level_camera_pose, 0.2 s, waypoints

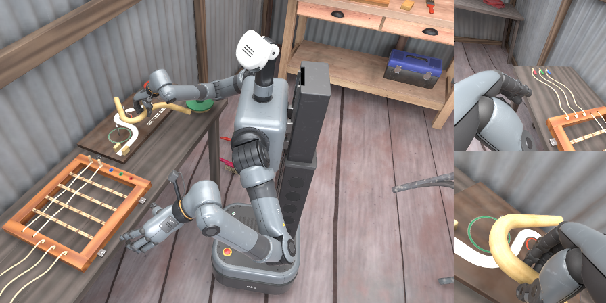R -358 952 1149, 1 100 0, -90 1 44, 20, tips 16 29 123, 25 65 124, 6 65 124, -13 42 57. L -233 801 496, -63 63 46, 50 -12 86, 96, tips 17 13 122, 29 -106 124, 6 -107 125, -18 -107 121. Base. Camera 1077, 1 72 69, 100 -1 0
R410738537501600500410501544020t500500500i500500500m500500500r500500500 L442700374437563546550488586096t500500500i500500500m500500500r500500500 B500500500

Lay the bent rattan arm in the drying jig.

R408738538501600500418501557005t505527490i499486495m500486494r500501499
